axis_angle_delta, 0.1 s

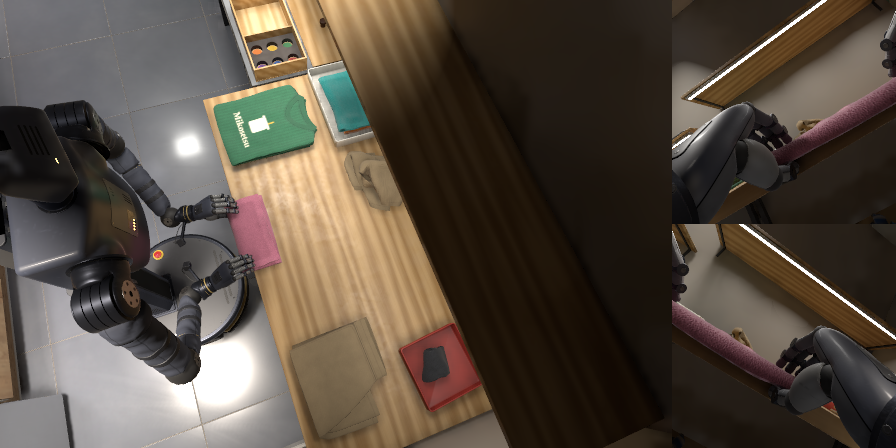R 339 -102 767, 89 16 -42, 41 8 91, 25, tips 15 26 124, 21 66 125, 4 67 125, -13 66 121, -28 68 109. L 340 88 766, 89 -16 -43, -42 7 -90, 25, tips 15 -26 124, 21 -66 125, 4 -67 125, -13 -66 122, -27 -69 109. Base. Camera 431 -467 2136, 17 27 -95, 94 -34 7

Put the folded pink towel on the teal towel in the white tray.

right position: -0.1 0.0 0.0; gripper: 1.6; thumb: 0.0 0.6 0.0; index: 0.0 -0.5 0.0; middle: 0.0 -0.5 0.0; ring: 0.0 -0.5 0.0; little: 0.0 -0.5 0.0
left position: -0.1 0.0 0.0; gripper: 1.6; thumb: 0.0 -0.6 0.0; index: 0.0 0.6 0.0; middle: 0.0 0.5 0.0; ring: 0.0 0.6 0.0; little: 0.0 0.5 0.0
base: 0.0 0.0 0.0
